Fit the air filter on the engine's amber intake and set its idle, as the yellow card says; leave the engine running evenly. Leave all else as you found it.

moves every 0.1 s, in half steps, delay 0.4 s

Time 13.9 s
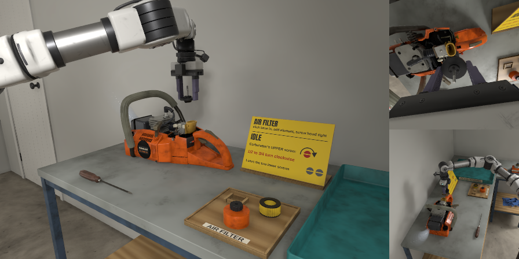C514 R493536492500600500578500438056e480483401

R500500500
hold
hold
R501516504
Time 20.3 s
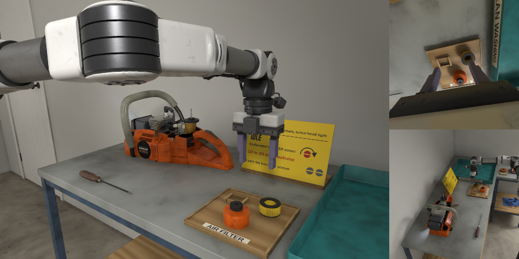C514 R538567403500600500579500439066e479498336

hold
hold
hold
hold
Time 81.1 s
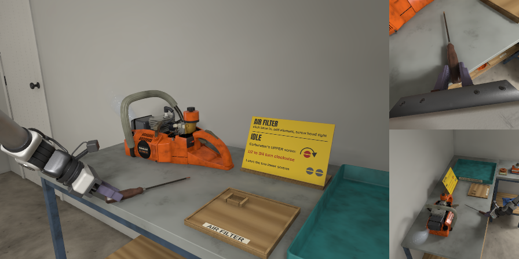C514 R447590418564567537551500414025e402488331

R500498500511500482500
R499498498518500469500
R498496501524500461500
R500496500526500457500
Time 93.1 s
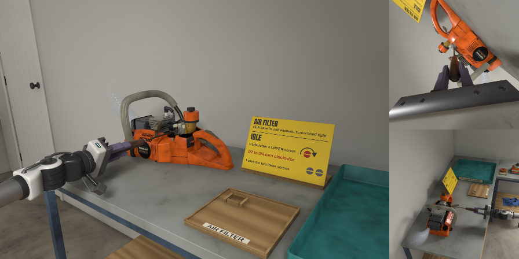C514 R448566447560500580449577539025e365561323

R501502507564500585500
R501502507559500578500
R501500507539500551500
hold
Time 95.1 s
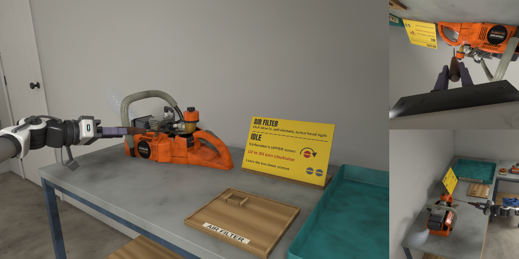C514 R447552444579518559440540569025e378549321

R494496508403500482500e581384591
R488500513403500488500
R480506517405498494500e557408622
R473510518408498500500e545418627
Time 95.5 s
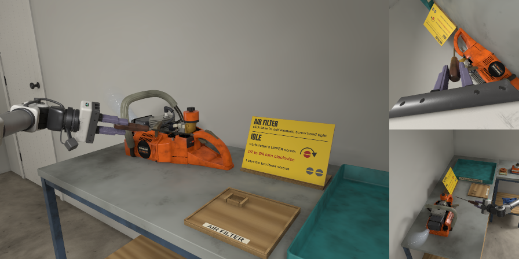C514 R449548445588528538463591519025e402525331

R463510518411502507500e535438630
R451508516416504516500e519426642
R439504512431508527500e500410632
R434492506446514535500e486408607
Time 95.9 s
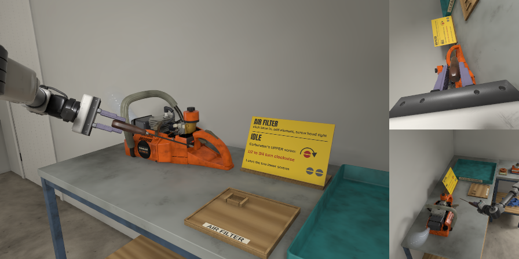C514 R446548448591539515471584455025e417502353

R433492502457520539500e485442584
R439496502463520540500e483460572
R449510502466520537500e486476564
R456522501472516532500e485482560
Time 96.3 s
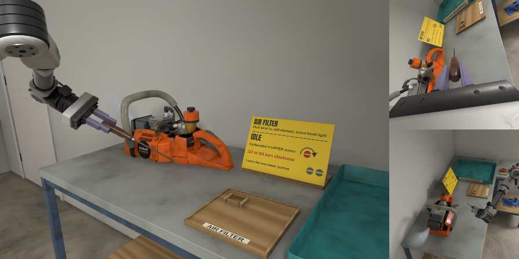C514 R435549452584552487461543419025e421485381

R466544503484510519500e493504548
R472562508e503532540
R469578516500502503500e500536552
R462586527e492532570
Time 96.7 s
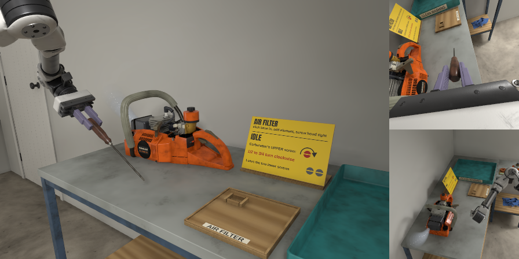C514 R423549452565565460443507418025e418475397

R462592530501500502506e490546572
R468594527e494564558
R476594521e496570545
R480590514e494570539
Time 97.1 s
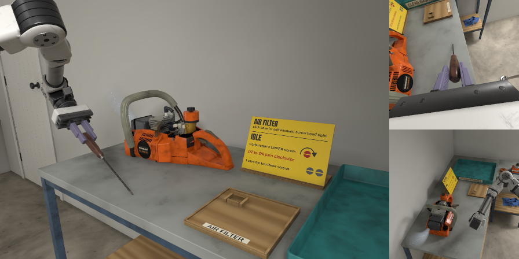C514 R416562455560566455440500420025e417479408

R487572509e497552524
R493550504e494536518
R497524503500500500506e498516507
R500508500500500500506
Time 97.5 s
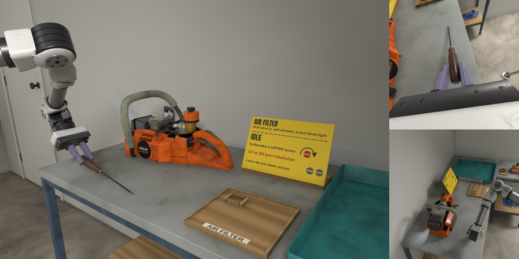C514 R410580459560566455440500420025e415491421

R500502500
hold
hold
hold
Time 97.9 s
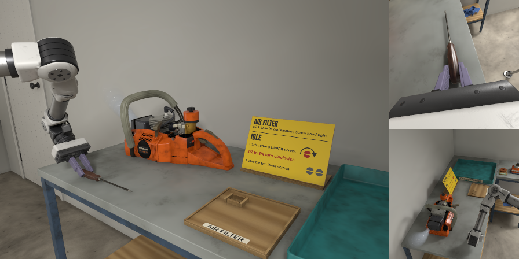C514 R408591461560566455440500420022e414499426

R500502500500500500520
hold
hold
hold
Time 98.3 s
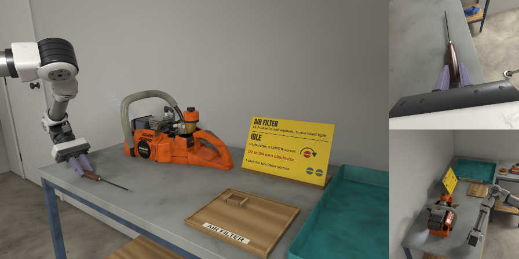C514 R408591461560566455440500420022e414499426

hold
hold
R498490501
R494474505
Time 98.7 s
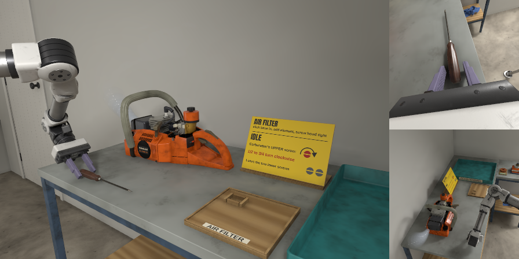C514 R408591461560566455440500420042e414500426

R488452510500500500540
R480432514500500500540e486440512
R476420518500500500540e477422519
R470416523500500500540e476430518
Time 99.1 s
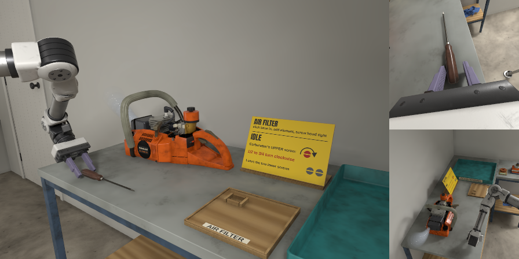C514 R408590461560566455440500420042e414499426

R468418524500500500540e482450510
R468424524500500500538e482460510
R473436521e485466507
R479452515e488474505
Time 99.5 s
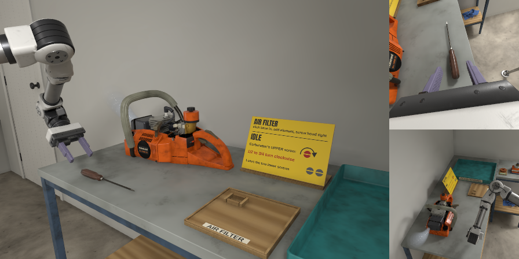C514 R403575464560567455440500420065e412488427

R489470509
hold
hold
hold
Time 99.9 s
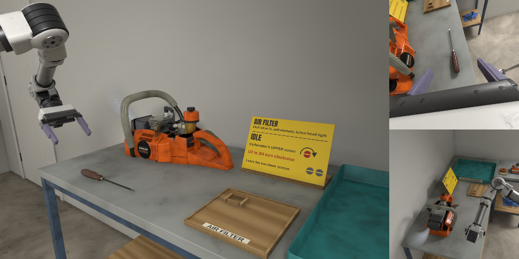C514 R397560469560567456440501420110e408479429

hold
hold
hold
hold
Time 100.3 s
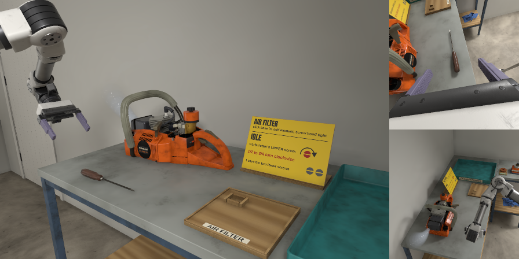C514 R396558470560567456440500420110e407477430

hold
hold
hold
hold
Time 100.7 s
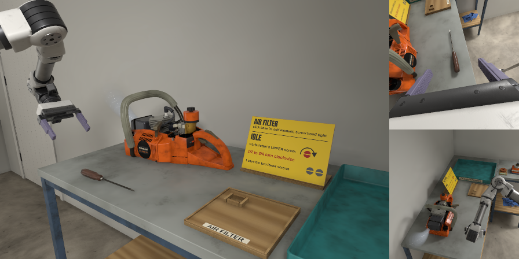C514 R396558470560567456440500420110e407477430

hold
hold
hold
hold
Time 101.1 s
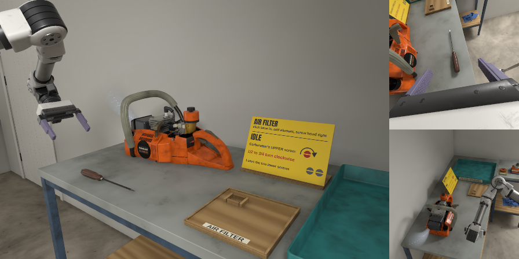C514 R396558470560567456440500420110e407477430

hold
hold
hold
hold
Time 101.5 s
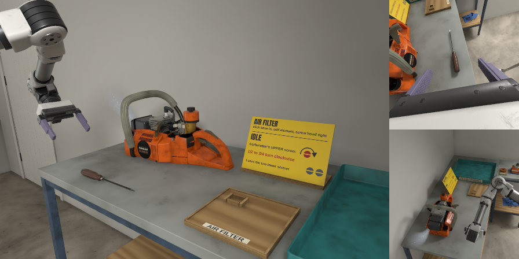C514 R396558470560567456440500420110e407477430

done
